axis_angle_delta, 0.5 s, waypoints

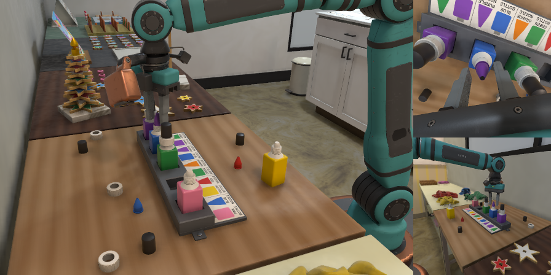R 736 31 121, 0 0 -100, -72 70 0, 34. Base. Camera 717 821 454, -11 -89 -44, -99 12 2

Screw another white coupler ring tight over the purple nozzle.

position: 2.0 -1.6 3.3; rotation: 0.00 0.00 1.00 17.8; gripper: 4.8
